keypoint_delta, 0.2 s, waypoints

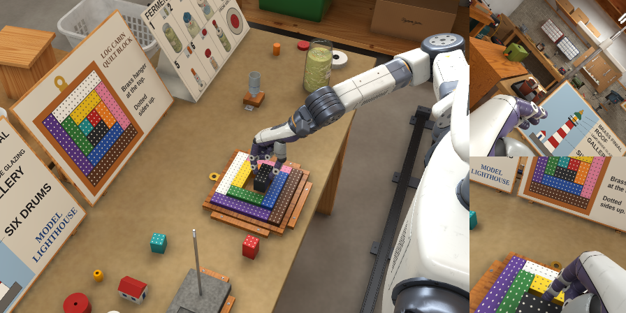R 66 960 833, -16 91 -37, -92 0 40, 14, tips 15 25 124, 15 64 126, 6 45 63, -10 43 56, -22 41 51. L -179 786 236, -30 6 95, 95 3 30, 96, tips 15 12 123, 21 -106 124, 4 -106 125, -13 -107 122, -28 -104 102. Base. Camera 1043, 0 74 68, 100 0 0

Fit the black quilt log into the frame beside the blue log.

R501503500485500505510500495t501516496i502485496m500500500r500500500l501499500
